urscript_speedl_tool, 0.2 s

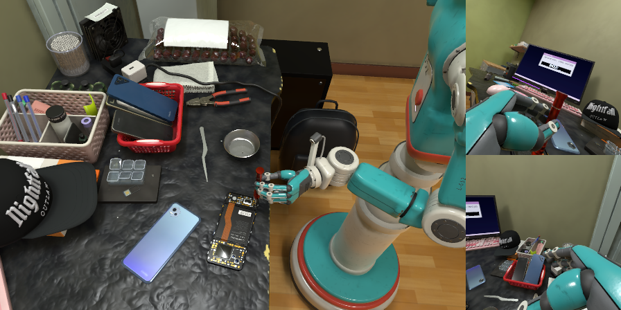R 66 288 688, -17 61 -77, -98 -5 17, 63, tips 10 -8 81, 14 69 82, 3 70 83, -8 70 80, -19 69 68. L 62 538 348, -98 10 18, 20 27 94, 6, tips 13 -26 81, 13 -43 84, 2 -41 84, -8 -38 80, -14 -26 40. Camera 632, 2 80 60, 100 -2 0

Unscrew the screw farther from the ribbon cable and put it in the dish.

speedl(in_tool([0.000, 0.000, 0.000, 0.00, 0.00, 0.00]), a=5) # right
rq_move(0) # right
set_thumb([0.000, 0.000, 0.000]) # right
set_index([0.000, 0.000, 0.000]) # right
set_middle([0.000, 0.000, 0.000]) # right
set_ring([0.000, 0.000, 0.000]) # right
set_little([0.000, 0.000, 0.000]) # right
speedl(in_tool([0.000, 0.002, 0.002, 0.64, -0.18, -0.06]), a=5) # left
rq_move(255) # left
set_thumb([0.000, 0.000, 0.000]) # left
set_index([0.000, 0.000, 0.000]) # left
set_middle([0.000, 0.000, 0.000]) # left
set_ring([0.000, 0.000, 0.000]) # left
set_little([0.000, 0.000, 0.000]) # left
